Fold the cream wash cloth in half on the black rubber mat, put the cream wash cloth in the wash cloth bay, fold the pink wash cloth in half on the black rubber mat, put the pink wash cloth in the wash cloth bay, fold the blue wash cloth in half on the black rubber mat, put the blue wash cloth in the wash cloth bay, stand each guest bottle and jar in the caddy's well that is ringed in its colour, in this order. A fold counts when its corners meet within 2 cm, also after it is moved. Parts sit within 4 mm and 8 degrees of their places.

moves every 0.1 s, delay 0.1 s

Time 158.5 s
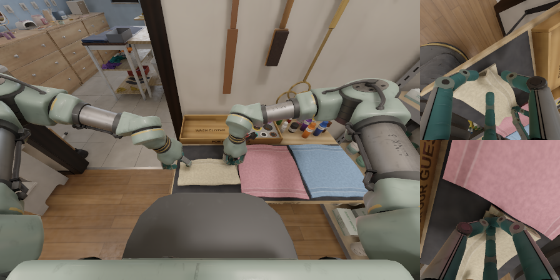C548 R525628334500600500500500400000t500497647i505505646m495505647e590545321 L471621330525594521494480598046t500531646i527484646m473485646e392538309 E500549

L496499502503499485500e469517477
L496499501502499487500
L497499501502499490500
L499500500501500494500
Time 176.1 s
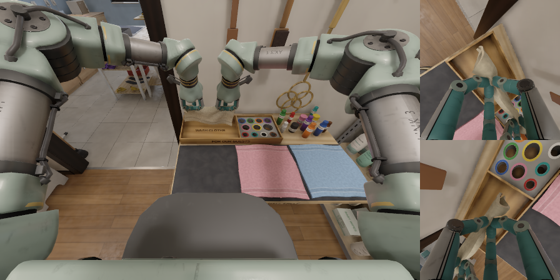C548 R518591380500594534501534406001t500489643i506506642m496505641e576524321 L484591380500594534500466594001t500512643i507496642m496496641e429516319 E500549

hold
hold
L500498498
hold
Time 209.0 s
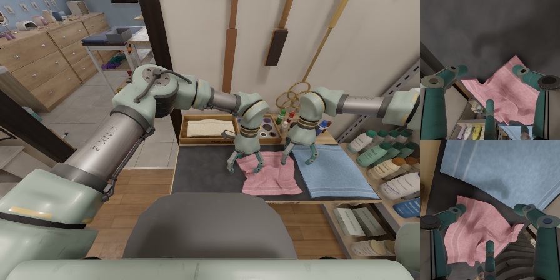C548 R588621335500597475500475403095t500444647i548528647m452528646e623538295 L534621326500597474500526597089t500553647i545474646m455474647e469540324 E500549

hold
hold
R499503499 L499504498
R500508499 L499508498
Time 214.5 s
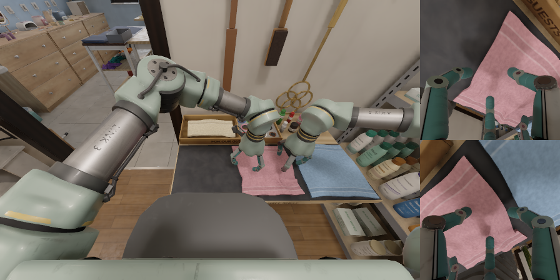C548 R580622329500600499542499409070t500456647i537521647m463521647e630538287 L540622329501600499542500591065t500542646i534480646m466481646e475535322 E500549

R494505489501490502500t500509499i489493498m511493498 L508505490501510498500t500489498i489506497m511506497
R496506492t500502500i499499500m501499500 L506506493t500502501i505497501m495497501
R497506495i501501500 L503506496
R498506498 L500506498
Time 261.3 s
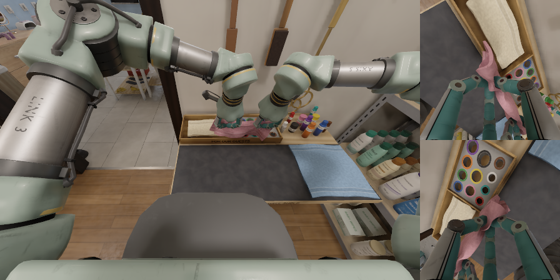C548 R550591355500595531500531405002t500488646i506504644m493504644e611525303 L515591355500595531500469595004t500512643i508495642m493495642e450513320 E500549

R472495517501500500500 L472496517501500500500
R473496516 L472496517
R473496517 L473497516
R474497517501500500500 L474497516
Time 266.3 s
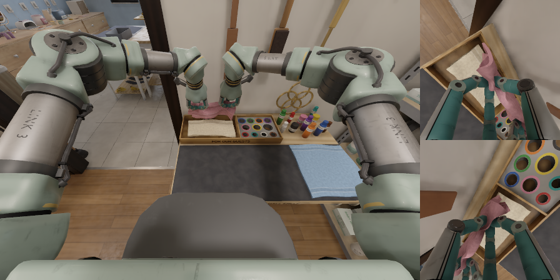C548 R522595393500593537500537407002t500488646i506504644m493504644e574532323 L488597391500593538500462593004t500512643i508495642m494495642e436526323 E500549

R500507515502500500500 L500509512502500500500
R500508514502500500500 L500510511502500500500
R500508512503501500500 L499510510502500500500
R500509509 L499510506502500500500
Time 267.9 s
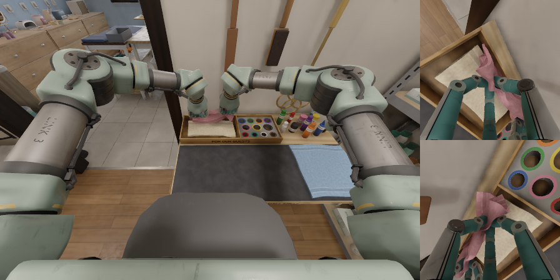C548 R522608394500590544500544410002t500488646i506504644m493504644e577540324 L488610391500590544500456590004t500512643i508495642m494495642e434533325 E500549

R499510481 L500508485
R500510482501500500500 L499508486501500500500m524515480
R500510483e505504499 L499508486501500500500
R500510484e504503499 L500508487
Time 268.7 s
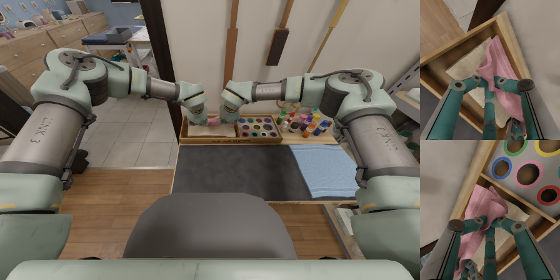C548 R522615384500589546500546411002t500488646i506504644m493504644e581542323 L488616383500589546500454589003t500512643i508495642m494495642e432533324 E500549

R500509490502500500500 L500508491502500500500
R500508491502500500500 L499507492502500500500
R500507491 L500507492
R500507492 L499506494
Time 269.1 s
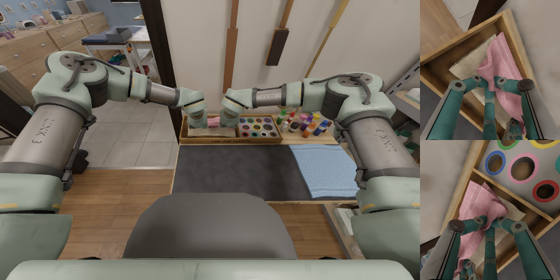C548 R522618381500588548500548412002t500488646i506504644m493504644e582544323 L488619381500588548500452588003t500512643i508495642m494495642e431534324 E500549

R500507493501500500500 L500506494501500500500
R500506494 L500505495
R500505494501500500500 L500504495
R500504495501500500500 L500504495501500500500
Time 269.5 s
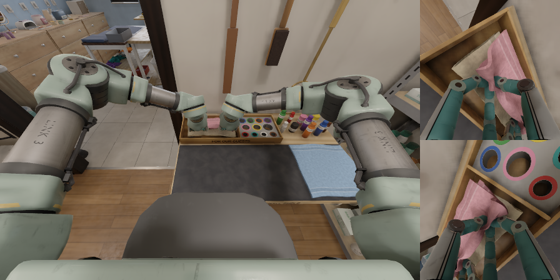C548 R522621380500587549500549413002t500488646i506504644m493504644e582545323 L488621379500587549500451587003t500512643i508495642m494495642e431536325 E500549

R500504495 L500504495
R500504496501500500500 L499504496501500500500
R500503496 L499503496
R500502497 L499502497
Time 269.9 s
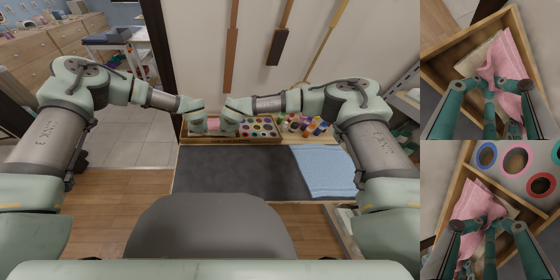C548 R522622378500587549500549413002t500488646i506504644m494504644e583546323 L488622378500587550500450587003t500512643i508495642m494495642e431536325 E500549

R500502497 L500502497501500500500
hold
hold
hold
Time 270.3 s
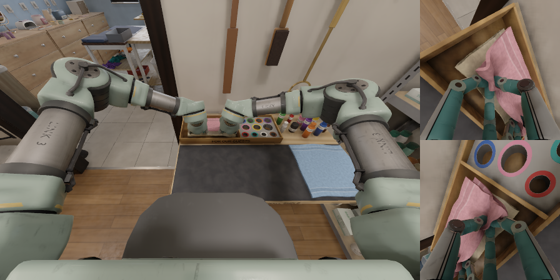C548 R522623378500587550500550413002t500488646i506504644m494504644e583547323 L488623378500586550500450586003t500512643i508495642m494495642e431537325 E500549

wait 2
R500498498502500500500 L500498499501500500500
R500498498503500500500 L500498498502500500500
R500499496505500500500 L500498498504500500500
R500499496506500500500 L500498497505500500500
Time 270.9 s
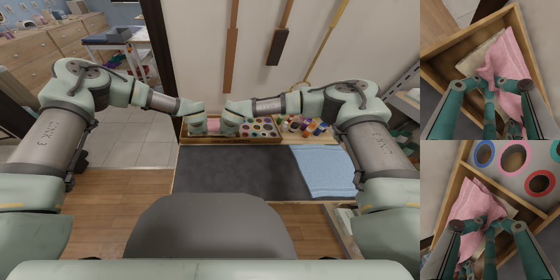C548 R522623378500586551500551414002t500488646i506504644m494504644e583547323 L488623378500586551500449586003t500512644i508495642m494495642e431537325 E500549

R500499495507500500500 L499499497506500500500
R500499495508500500500 L499499497506500500500
R500499494508500500500 L499499496507500500500
R500499494508500500500 L500499497507500500500
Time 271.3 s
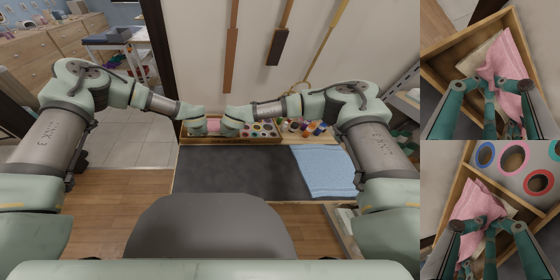C548 R522623377500582557500557418001t500488646i506504644m495505644e584548322 L488623377500583556500444583003t500512644i508495642m494495642e431537325 E500549

R500498494508500500500 L500499496507500500500
R499498495507500500500 L500499497506500500500
R499498495506500500500e497501501 L500498497505500500500
R499499496505500500500e497499501 L500498498504500500500
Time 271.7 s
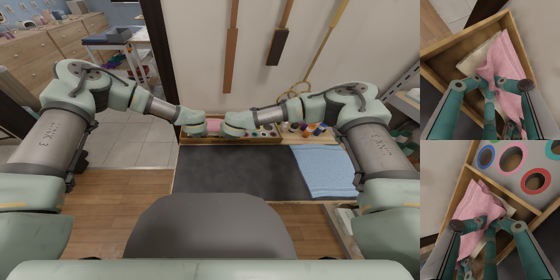C548 R522623376500577564500564423001t500487646i506504644m495505644e584548322 L488623377500578562500438578003t500512644i507495642m494495642e431538325 E500549

L500498498503500500500e504501501
Le504501501
hold
hold
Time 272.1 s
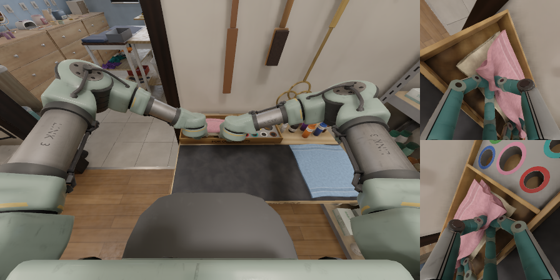C548 R522623375500575567500567425001t500487646i506504644m495505644e584547323 L488623376500577564500436577003t500513644i507495642m494495641e431537325 E500549

hold
hold
R500497500 L499497499
R500495500499500500500 L499496500
R500493501 L499494500499500500500
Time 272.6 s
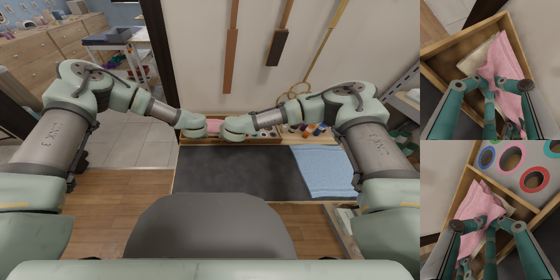C548 R522624375500575566500566425001t500487646i506504644m495505644e584548323 L488623376500577564500436577003t500513644i507495642m494495641e431538325 E500549

R500493502498500500500 L500493501498500500500
R500492503497500500500 L500491501
R500491504496500500500 L500491501497500500500
R500489504496500500500 L500489502497500500500
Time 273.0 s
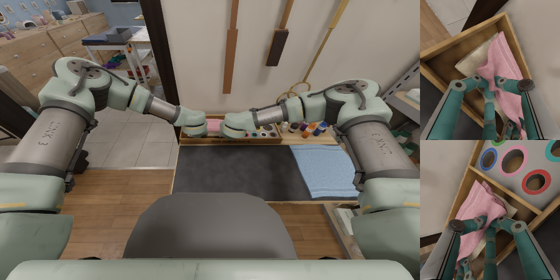C548 R522622376500577564500564423001t500487646i506504644m495505644e584546322 L488621377500578563500437578003t500513644i507495642m494495642e431536325 E500549

R500488504495500500500 L500488502496500500500
R500487505495501500500 L500487503496500500500
R500487506494500500500 L499486504495500500500
R500486506493500500500 L499486504495500500500
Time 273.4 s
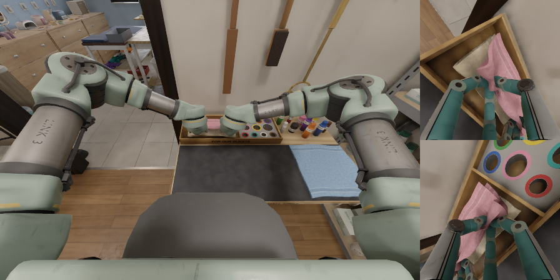C548 R522619378500580560500560420001t500487646i506504644m495505644e584543322 L488618378500581559500441581003t500512644i507495642m494495642e430534324 E500549

R500484507493500500500 L499484505494500500500
R500482507492500500500 L500482506493500500500
R499480509491500500500 L500480508492500500500
R499479510490500500500 L499479510490500500500
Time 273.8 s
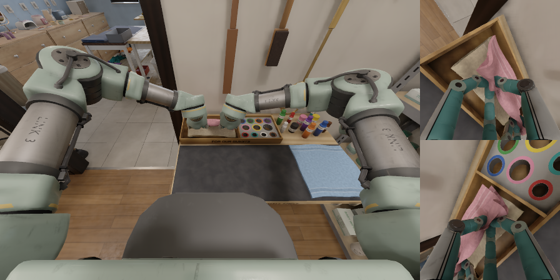C548 R522614380500585553500553415001t500488646i506504644m495505644e583540322 L487613380500585553500447585003t500512644i507495642m494495642e430531324 E500549

R499477511489500500500 L499479510489500500500
R499478510489500500500 L499478510488500500500
R499477509488500500500 L499478509488500500500
R500478506487500500500 L500478507487500500500
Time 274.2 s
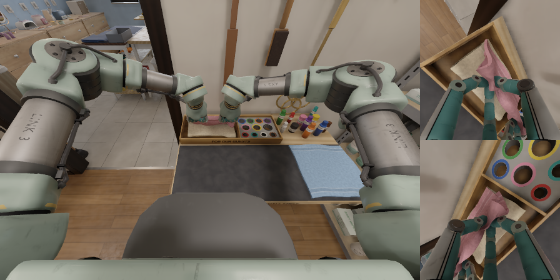C548 R522608383500591542500542409001t500488646i506504644m495505644e580536323 L487607383500591542500458591003t500512644i507495642m494495642e432528323 E500549

R500479504487500500500 L500479504487500499500
R499480501486500500500 L500480501486500499500
R499480499486500500500 L500480499485500500500
R499481497485500500500 L499481497484500500500
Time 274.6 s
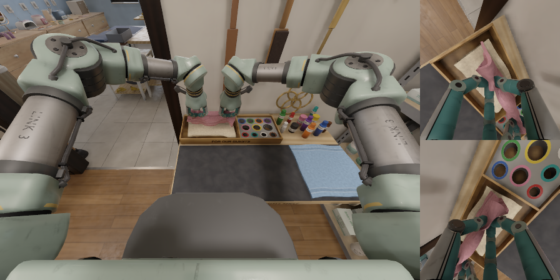C548 R522602384500596528500528404001t500488646i506504644m495505644e575532323 L487601384500596528499472596003t500512643i507495642m494495642e435526323 E500549

R499482496484500500500 L499482496484500500500
R500484495484500500500 L500484495484500500500
R499486494484500500500 L500486494485500500500m524516479
R499489494485500500500 L500489493485500500500
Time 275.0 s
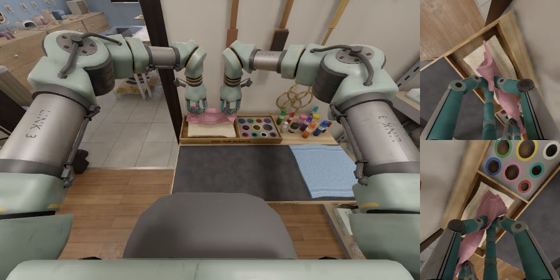C548 R522597383500599511500511401001t500488646i506504644m495505644e569530324 L487597383500599511499489599003t500512643i507495642m494495642e441526324 E500549

R499493493486500500500 L499493493486500500500
R499496493487500500500 L499496492487500500500
R500498492488500500500 L499498492488500500500
R500498491488500499500 L500499491488500500500
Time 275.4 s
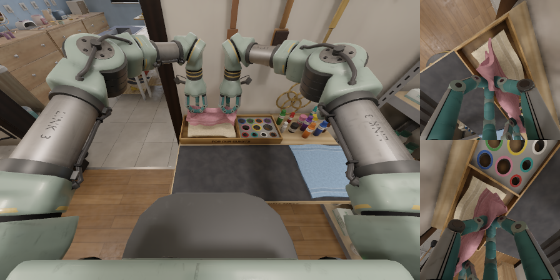C548 R522596381500600496500496400001t500488646i506504644m495505644e562531325 L487595381500600496499504600003t500512643i507495642m494495642e447528324 E500549

R500498490489500500500 L500499490489500500500
R500498490490500500500 L500499489490500500500
R500499489491500500500 L500498489491500500500
R500499489491500500500 L500499489491500500500
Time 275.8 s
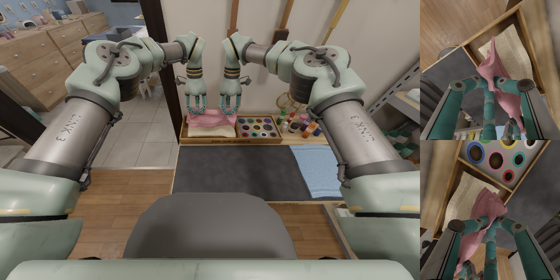C549 R522595378500599485500485401001t500488646i506504644m495505644e557532325 L487595378500599485499515599003t500512643i507495642m494495642e452530325 E500549

R500499489492500500500 L499499489492500500500i475516478
R500499489493500500500 L500499489493500500500
R500499490494500500500 L500499489494500500500
R500499490495500500500 L500499490495500500500
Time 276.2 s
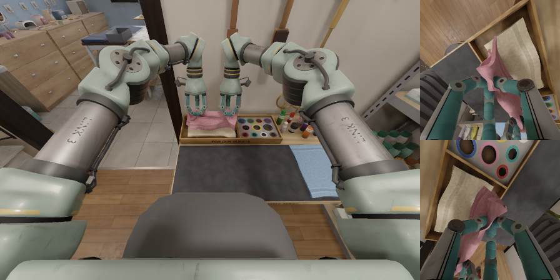C549 R522595375500597477500477403001t500488646i506504644m495505644e553533325 L487595375500597477499523597003t500512643i507494642m495495642e456532325 E500549

R501499491495500500500 L499499491495500500500
R501499493 L499499493
L499499494
hold
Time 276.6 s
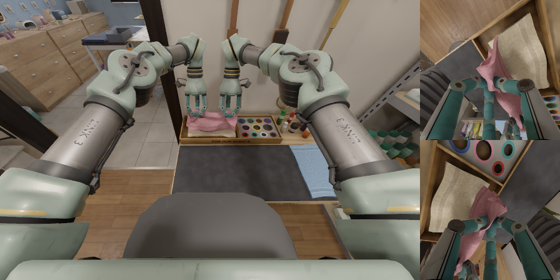C548 R522595374500596472500472404001t500488645i506505644m495505644e552534325 L487595374500596472499528596003t500512643i507494642m495494642e458534325 E500549

hold
hold
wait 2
R500499496 L498499495
R501499495 L498500494
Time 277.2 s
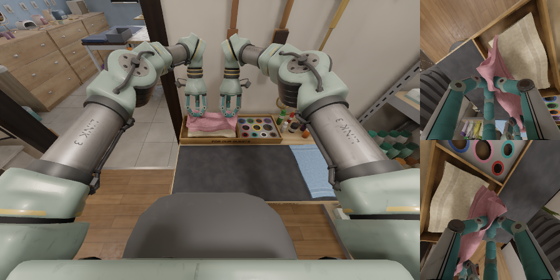C548 R522595374500596472500472404001t500488645i506505644m495505644e552534325 L487595374500596472499528596003t500512643i507494642m495494642e458534325 E500549

hold
hold
hold
hold
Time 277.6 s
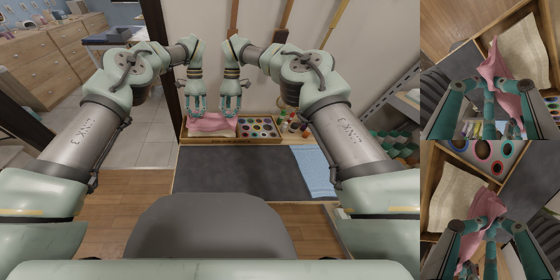C548 R522595373500596472500472404001t500488645i506505644m495505644e553534325 L487595373500596472499528596003t500512643i507494642m495494642e457533325 E500549

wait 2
R500499496 L499499496
R500499493 L499499493
R500499490 L499498490
R501498487499500500500 L499498487499500500500
R501498485 L499498485
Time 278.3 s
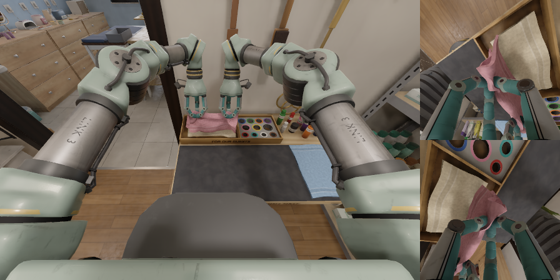C549 R522595372500596472500472404002t500488645i506505644m495505644e555533325 L487595371500596472499528596003t500512643i507494642m495494642e454531325 E500549

R501498483498500500500 L499498483498500500500
R500498482498500500500 L499498482
R500498481498500500500 L499498480498500499500
R500498480498500500500 L499498479498500499500
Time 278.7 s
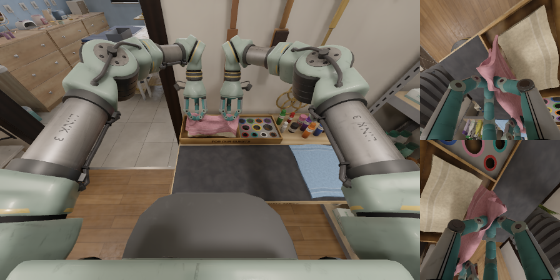C548 R522595367500595470500470405002t500488645i506505644m495505644e560531325 L487595367500596471499529596003t500512643i507494642m495494642e449529325 E500549

R500499478497500500500 L499498478498500500500
R500499477 L500498477497500500500
R500499476497500500500 L500499476
R501498475497500500500 L500499475497500500500
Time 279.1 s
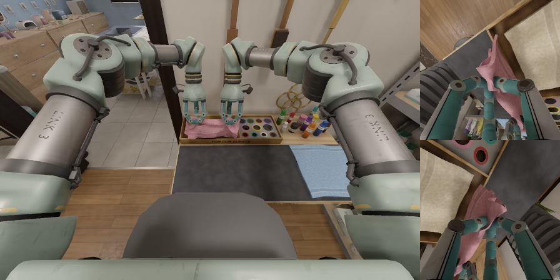C548 R522595360500595468500468405002t500488645i506505644m495505644e566530324 L487595360500595468499532595003t500512643i507494643m495494642e443527324 E500549

R500498474497500500500 L500499474497500500500
R500498473497500500500 L500499473497500500500
R500499471497500500500 L499499471497500500500
R500499470497500500500 L500499470497501500500
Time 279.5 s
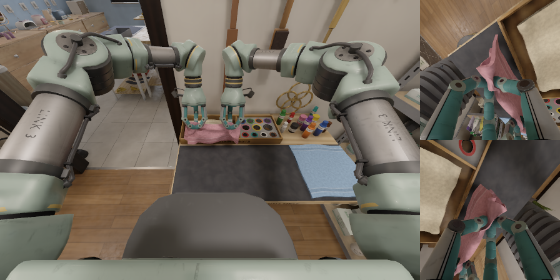C548 R522595352500594465500465406002t500488645i506505644m495505644e571529323 L487595352500594465499535594003t500512643i507494643m495494642e438525323 E500549

R501499469496500500500 L500499469496501500500e488496496
R500499468496500500500 L500499468496500500500
R500500466496500500500 L499500466496500500500
R500500464496500500500 L499500464496500500500
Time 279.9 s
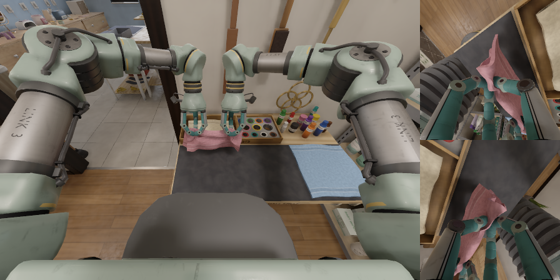C548 R522595343500592462500462408002t500488645i506505644m495505644e577529322 L487595343500592462500538592003t500511643i507494643m495494642e433523322 E500549

R500501463495500500500 L500501463495500500500
R500502462495500500500 L500502462495500500500
R500503462495500500500 L500503462495500500500
R500504462495501500500 L500503462495500500500
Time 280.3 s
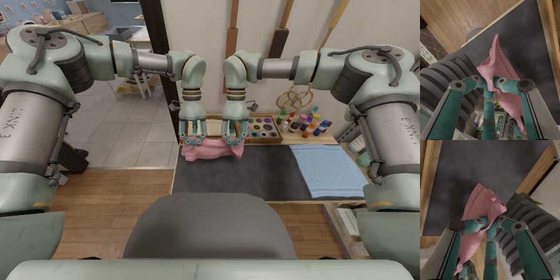C548 R522596332500590457500457410002t500488645i506505644m495506644e582531321 L487595331500591458500542591003t500511643i507494643m495494642e428523321 E500549

R500504464496501500500 L500504464496500499500
R500504465496500500500 L500505465496500500500
R501506468496500500500 L500506468496500500500
R500508470 L500508470
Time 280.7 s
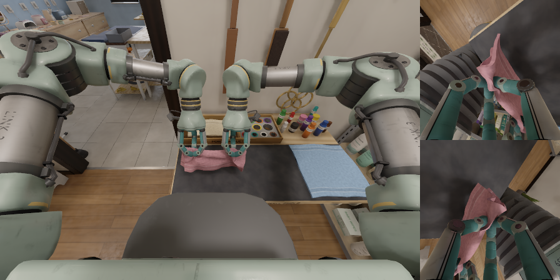C548 R522597321500589454500454411002t500488645i506505644m495506644e586533320 L487597320500589454500546589003t500511643i507494643m495494642e425525321 E500549

R500510472497500500500 L500510472497500500500
R500512473497500500500 L500512474497500500500
R500513477 L500513478
R500513483498500500500 L500514483
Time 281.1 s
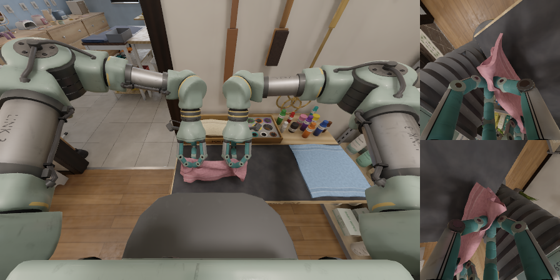C548 R522601312500587451500451413002t500488645i506505644m495506644e588537320 L487601312500587451500549587003t500511643i507494643m495494642e423528321 E500549

R500513490 L500513490499500499500
R500512496 L499512495
R500511500 L499511500
R500509503 L499509502
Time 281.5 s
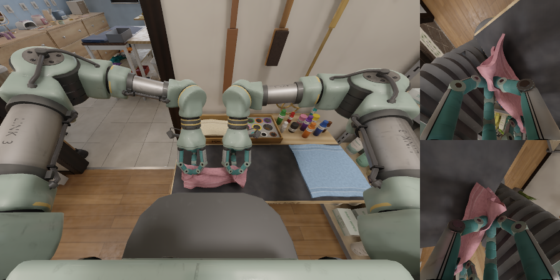C548 R522605310500587450500450413002t500488645i506505644m495506644e588541321 L487605310501587450500550587003t500511643i507494643m495494642e422532322 E500549

R500507506 L500507506
R500506510 L500505510
R500504514501500500500 L500504514501500500500
R500504517502500500500 L500504517
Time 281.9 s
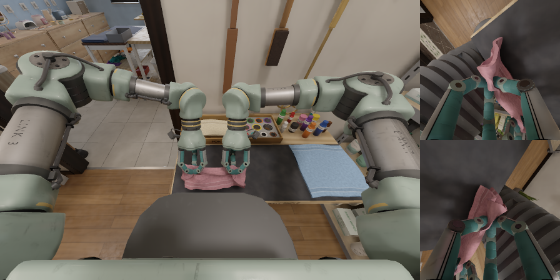C548 R522608313500587450500450413002t500488645i506505644m495506644e587542321 L487607313501587450500550587003t500511643i507494643m495494642e423533323 E500549

R500504518 L500504518502500500500
R500505517502500500500 L500505517
R500506516 L499506516502500500500
R500507515502500500500 L499507515502500501500
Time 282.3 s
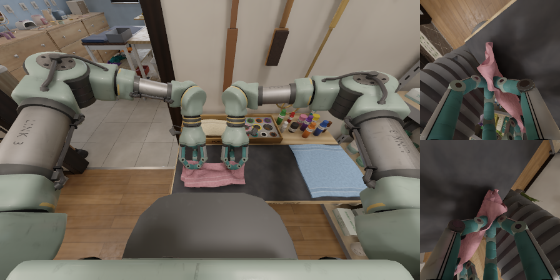C548 R522609319500587452500452413002t500488645i506505644m495506644e585542322 L487609319501587452500548587003t500511643i507494643m495494642e425534323 E500549

R500508515 L499508515
R500509514 L500509514502500500500
R500509513501500500500 L500509513
R500509512501500500500 L500510512
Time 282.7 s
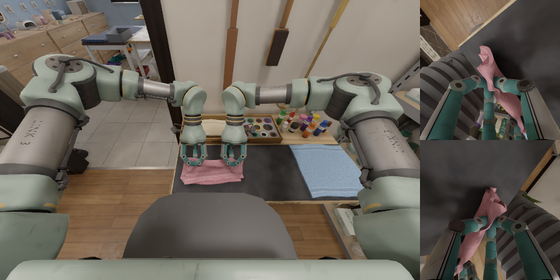C548 R522612324500588453500453412002t500488645i506505644m495506644e584543322 L487612324500588453500547588003t500511643i507494643m495494642e427535324 E500549

R500509511 L500510511501500500500
R500510510502500500500 L500510510
R500510509 L500509509
R500510508 L500509509502500500500
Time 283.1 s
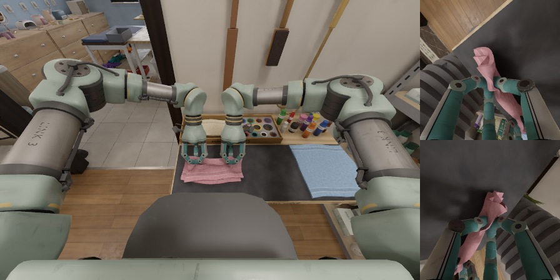C548 R522616328500589454500454411002t500488645i506505644m495506644e582544323 L487616327501589454500546589003t500511643i507494643m495494642e428537324 E500549

R500509507 L499509507
R500508506501500500500 L499509507
R500508506 L499508505
R500507505501500500500 L500507505
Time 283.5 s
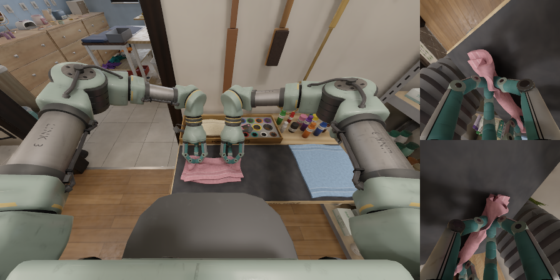C548 R522619330500589455500455411002t500488645i506505644m495506644e581546323 L487619330501589455500545589003t500511643i507494643m495494642e429539325 E500549

R500507504 L500506504501500500500
R500506504501500500500 L500506504
R500506503 L500506503
R500505503 L500506503501500500500
